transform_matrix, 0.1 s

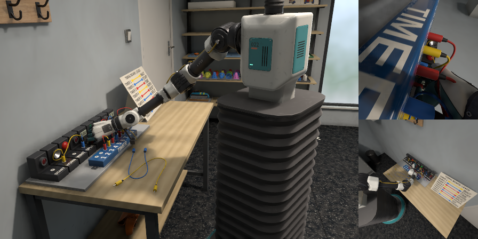R 396 -685 776, 24 -87 -42, 97 23 6, 0, tips 15 37 106, 19 57 109, 7 45 63, -10 43 56, -22 42 50. Base. Camera 976 501 1307, -66 -67 -34, -70 71 -3
matrix: -0.049 0.971 0.236 0.396 0.426 0.234 -0.874 -0.685 -0.903 0.057 -0.425 0.776; gripper: 0.000; thumb: 0.015 0.037 0.106; index: 0.019 0.057 0.109; middle: 0.007 0.045 0.063; ring: -0.010 0.043 0.056; little: -0.022 0.042 0.050
base: 0.000 0.000 0.000

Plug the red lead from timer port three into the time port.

matrix: -0.049 0.970 0.236 0.394 0.427 0.234 -0.873 -0.685 -0.903 0.058 -0.426 0.771; thumb: 0.020 0.057 0.092; index: 0.023 0.036 0.093; ring: -0.010 0.043 0.055; little: -0.022 0.041 0.050
